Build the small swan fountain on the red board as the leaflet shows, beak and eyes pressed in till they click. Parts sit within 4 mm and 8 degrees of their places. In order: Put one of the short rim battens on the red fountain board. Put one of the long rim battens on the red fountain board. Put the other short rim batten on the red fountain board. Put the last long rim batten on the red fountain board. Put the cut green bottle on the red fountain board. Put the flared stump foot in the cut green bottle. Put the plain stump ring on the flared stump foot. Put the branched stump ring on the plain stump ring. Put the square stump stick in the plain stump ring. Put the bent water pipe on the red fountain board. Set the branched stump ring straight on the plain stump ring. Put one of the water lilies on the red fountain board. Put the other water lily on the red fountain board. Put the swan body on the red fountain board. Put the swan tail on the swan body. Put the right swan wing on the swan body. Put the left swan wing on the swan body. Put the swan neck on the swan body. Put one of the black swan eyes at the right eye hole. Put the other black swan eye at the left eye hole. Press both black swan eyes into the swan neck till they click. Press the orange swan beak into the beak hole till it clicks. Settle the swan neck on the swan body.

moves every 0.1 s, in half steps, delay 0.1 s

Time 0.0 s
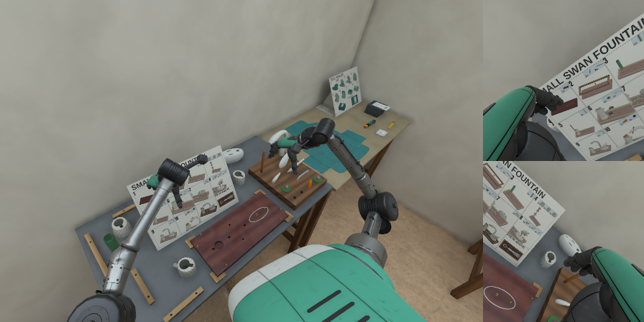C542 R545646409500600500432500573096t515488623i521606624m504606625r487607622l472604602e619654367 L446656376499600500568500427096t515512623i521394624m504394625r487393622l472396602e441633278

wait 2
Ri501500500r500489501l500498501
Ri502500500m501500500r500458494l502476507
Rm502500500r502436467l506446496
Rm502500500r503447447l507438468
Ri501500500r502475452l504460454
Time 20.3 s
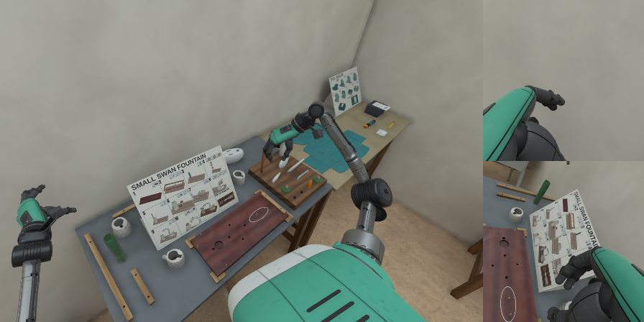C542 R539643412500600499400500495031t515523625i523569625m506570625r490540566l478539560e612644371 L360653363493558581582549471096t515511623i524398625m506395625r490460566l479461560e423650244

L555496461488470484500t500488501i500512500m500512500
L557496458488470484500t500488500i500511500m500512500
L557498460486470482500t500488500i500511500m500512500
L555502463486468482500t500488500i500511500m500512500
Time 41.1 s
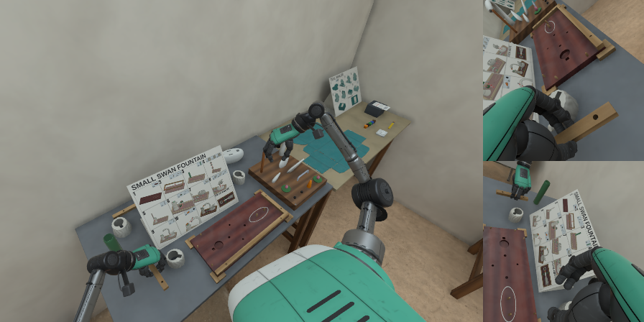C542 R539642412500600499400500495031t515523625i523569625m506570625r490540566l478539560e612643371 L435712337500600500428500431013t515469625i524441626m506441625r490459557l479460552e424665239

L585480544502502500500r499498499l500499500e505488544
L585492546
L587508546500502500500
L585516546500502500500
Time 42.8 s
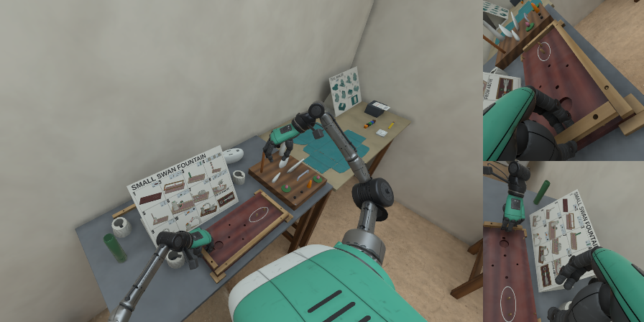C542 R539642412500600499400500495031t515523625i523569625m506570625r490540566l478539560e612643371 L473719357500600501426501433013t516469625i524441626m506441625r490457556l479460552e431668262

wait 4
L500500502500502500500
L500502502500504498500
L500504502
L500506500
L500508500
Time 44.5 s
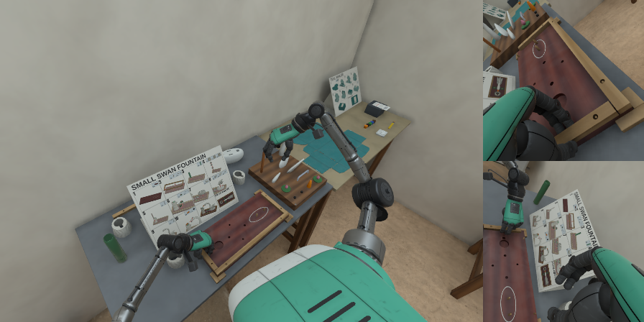C542 R539642412500600499400500495031t515523625i523569625m506570625r490540566l478539560e612643371 L473724357501600501425501434013t516469625i524441626m506441625r490457556l479460552e432671262

Lt501493498i499504499m500504498l500501501
Lt500499500i500500501m500501500l500500501
Lt500501500i500499500m500499500l500499500
Lt500501500i500498500m500498500l500499500
Lt500502500i500497500m500497500
Lt500502500i500496500m500497500
Lt500507500i500488500m500491500r500502503l501501502
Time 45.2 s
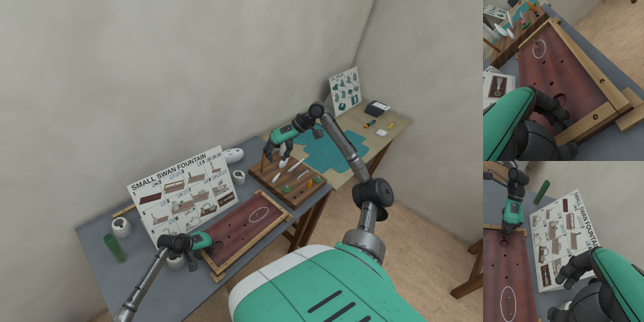C542 R539642412500600499400500495031t515523625i523569625m506570625r490540566l478539560e612643371 L473724357501600501425501434018t515472625i524440626m507439626r490457556l478459552e432671262

Lt500505500i500487499r500501503l501502503
Lt500503500i499488499r500502507l501501502
Lr500500504l500500502
Li500501500m500498500l501500502
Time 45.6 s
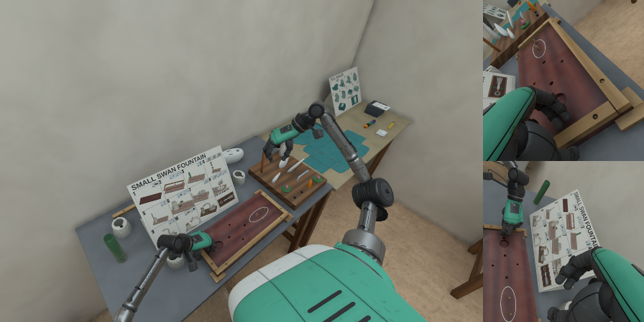C542 R539642412500600499400500495031t515523625i523569625m506570625r490540566l478539560e612643371 L473724357501600501425501434033t515477625i524426625m507431625r490459561l478461555e432671262

Li500504500r500500502
Lr500500502l501500502
Li500503500r500500502l500500502
Lr500500502
Ll500500502
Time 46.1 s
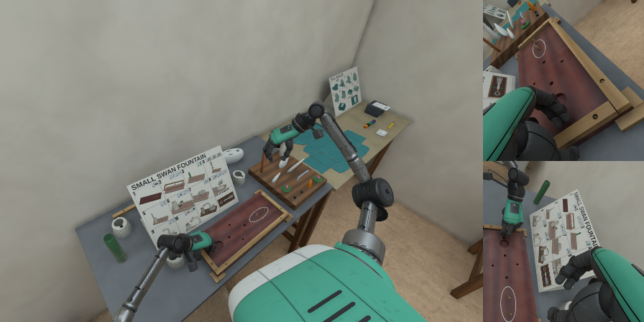C542 R539642412500600499400500495031t515523625i523569625m506570625r490540566l478539560e612643371 L473724357501600501425501434032t515477625i523430625m507430625r490459564l479461558e432671262

L500486500r500501501
L500464500r500501501
L498448500
L498444500e492472500
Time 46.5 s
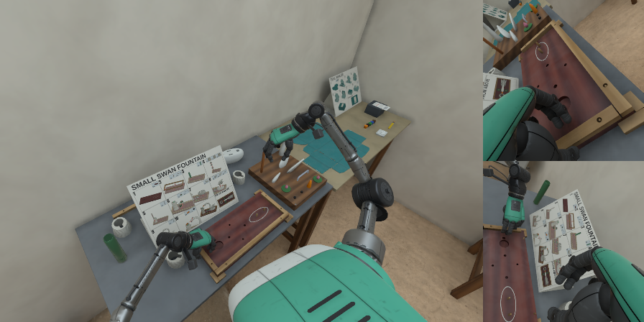C542 R539642412500600499400500495031t515523625i523569625m506570625r490540566l478539560e612643371 L473719357501600501425501434032t515477625i524430625m507430625r490459566l478461560e432670262

L490438500500496500500m500501500e490468498
L476428501500488500500e488464492
L458420503500478500500
L440416506500470500500
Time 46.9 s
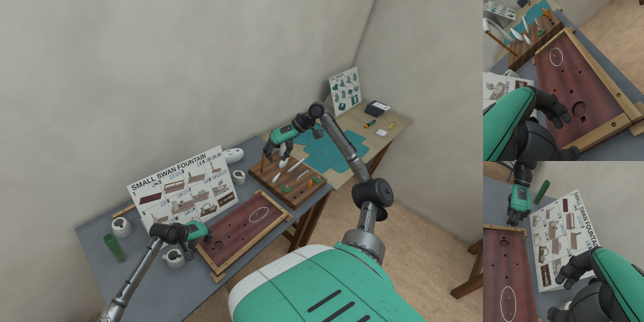C542 R539642412500600499400500495031t515523625i523569625m506570625r490540566l478539560e612643371 L469705358501600501429502430031t515477625i524430625m507430625r490460566l478461560e429663261

L430416508500464500500
L426418508498462500500
L426418508498462500500e492452486
L426416508500462500500
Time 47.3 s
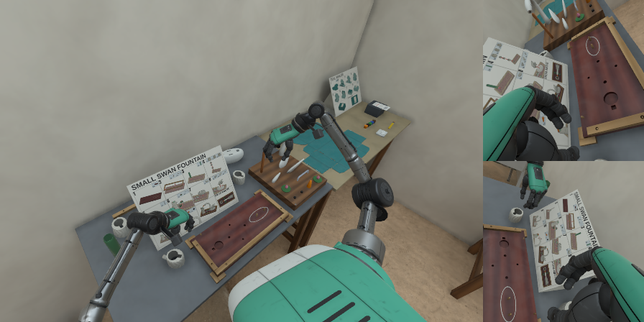C542 R539642412500600499400500495031t515523625i523569625m506570625r490540566l478539560e612643371 L454687359501600501451501413031t515477625i524430625m507431625r490460566l478461560e427655258

L428416508500462500500
L428416506500462502500
L428416508500462502500
L428418508500462502500
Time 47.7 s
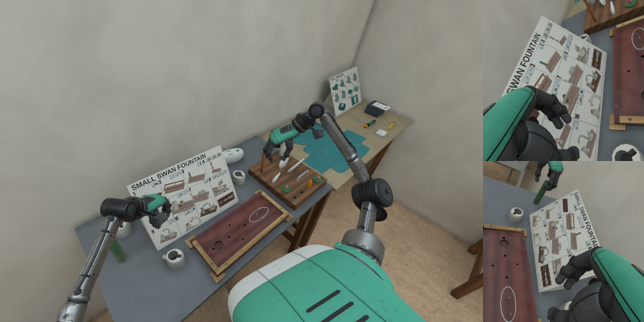C542 R539642412500600499400500495031t515523625i523569625m506570625r490540566l478539560e612643371 L438668361501600501478501403031t515477625i524430625m507431625r490460566l478461560e426645256

L428418508498462502500e514448514
L426418508498462500500
L432422506500466500500
L442436506500470502500
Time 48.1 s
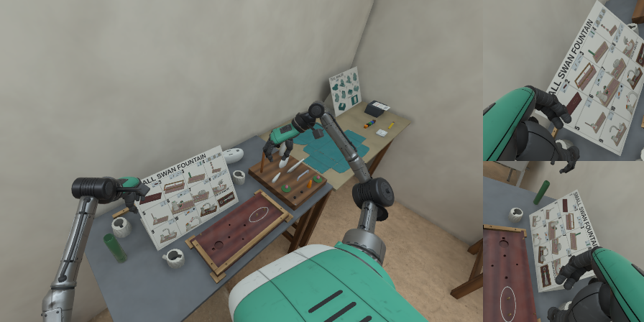C542 R539642412500600499400500495031t515523625i523569625m506570625r490540566l478539560e612643371 L422650362501600501506501400031t515477625i524430625m507431625r490460566l478461560e429634260

L460454505500478502500
L484480502500490502500
L498496500
hold
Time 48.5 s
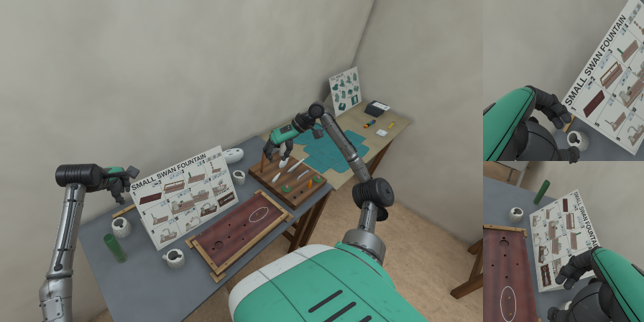C542 R539643412500600499400500495031t515523625i523569625m506570625r490540566l478539560e612643371 L415643363500600501519500402031t515477625i524430625m507431625r490460566l478461560e432629263

hold
B502500500
B506498500
B512496500
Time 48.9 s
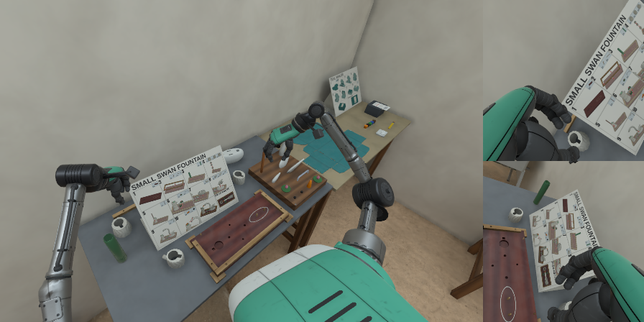C542 R539642412500600500400500495031t515523625i523569625m506570625r490540566l478539560e612643371 L415642363500600501519501402031t515477625i524430625m507431625r490460566l478461560e432629264

B519495500
B525493501
B529492501
B532491501
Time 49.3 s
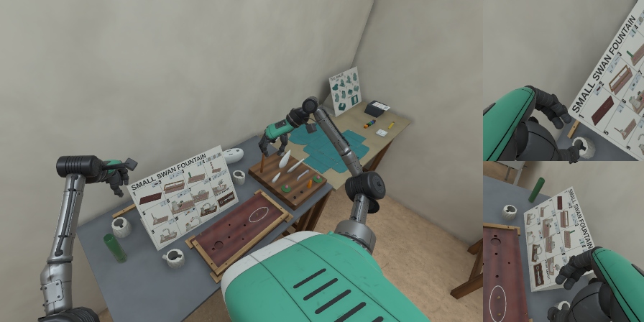C542 R534642421500600500400500495031t515523625i523569625m506570625r490540566l479539560e608643378 L410643372500600501519501402031t515477625i524430625m507431625r490460566l478461560e428629271

B535490500
B536489500
B535490501
B533491501
